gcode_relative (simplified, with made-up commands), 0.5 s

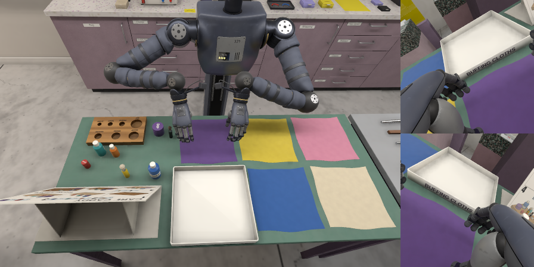R 425 -188 88, 3 19 -98, 100 0 3, 63, tips 15 7 124, 21 85 125, 4 86 125, -12 87 122, -27 86 109. L 425 -21 87, 3 -19 -98, -100 0 -3, 63, tips 15 -8 124, 21 -86 125, 4 -87 125, -12 -86 122, -28 -86 109. Base. Camera 978 -198 826, -59 6 -80, 6 100 3

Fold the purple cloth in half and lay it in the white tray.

T1 G91 G1 X-18.0 Y-0.4 Z-44.2 A0.0 B0.0 C0.0 S45.7
T1 M100 (thumb) 0.0 3.9 0.2
T1 M100 (index) -0.1 -3.5 0.0
T1 M100 (middle) 0.1 -4.7 0.1
T1 M100 (ring) 0.0 -5.6 0.0
T1 M100 (little) 0.1 -3.8 0.1
T2 G91 G1 X-18.2 Y-4.8 Z-44.0 A0.0 B0.0 C0.0 S44.3
T2 M100 (thumb) 0.0 -4.8 0.5
T2 M100 (index) 0.0 5.6 0.3
T2 M100 (middle) 0.1 2.4 0.0
T2 M100 (ring) 0.0 3.2 0.0
T2 M100 (little) 0.1 3.3 0.0
